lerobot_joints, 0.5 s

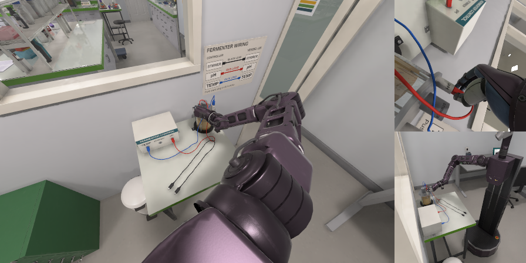R joints 25 81 -69 92 -65 -38 72, 483 -501 203, 67 -70 -23, 72 69 1, 8, tips 10 29 104, 18 49 105, 4 49 105, -9 36 47, -18 35 43. Torso joints 767. Base. Head -48 51. Camera 98 -57 704, 43 -47 -77, -74 -67 0
{"j1.pos": 25.5, "j2.pos": 81.5, "j3.pos": -69.5, "j4.pos": 92.0, "j5.pos": -65.2, "j6.pos": -38.1, "j7.pos": 71.6, "grip.pos": 9, "thumb_x.pos": 9.7, "thumb_y.pos": 29.3, "thumb_z.pos": 103.7, "index_x.pos": 17.8, "index_y.pos": 49.3, "index_z.pos": 105.4, "middle_x.pos": 3.6, "middle_y.pos": 49.5, "middle_z.pos": 104.9, "ring_x.pos": -8.7, "ring_y.pos": 35.7, "ring_z.pos": 47.0, "little_x.pos": -18.1, "little_y.pos": 35.2, "little_z.pos": 43.1, "t1.pos": 767.5, "forward.pos": 0.0, "left.pos": 0.0, "turn_left.pos": 0.0, "pan.pos": -47.9, "tilt.pos": 50.6}

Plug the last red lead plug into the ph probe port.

{"j1.pos": 25.8, "j2.pos": 83.0, "j3.pos": -69.1, "j4.pos": 94.3, "j5.pos": -62.6, "j6.pos": -37.0, "j7.pos": 69.5, "grip.pos": 0, "thumb_x.pos": 17.5, "thumb_y.pos": 64.7, "thumb_z.pos": 84.0, "index_x.pos": 16.3, "index_y.pos": 28.4, "index_z.pos": 95.4, "middle_x.pos": 4.1, "middle_y.pos": 32.0, "middle_z.pos": 94.8, "ring_x.pos": -8.8, "ring_y.pos": 35.8, "ring_z.pos": 46.5, "little_x.pos": -18.4, "little_y.pos": 35.1, "little_z.pos": 43.5, "t1.pos": 767.3, "forward.pos": 0.0, "left.pos": 0.0, "turn_left.pos": 0.0, "pan.pos": -47.7, "tilt.pos": 50.6}
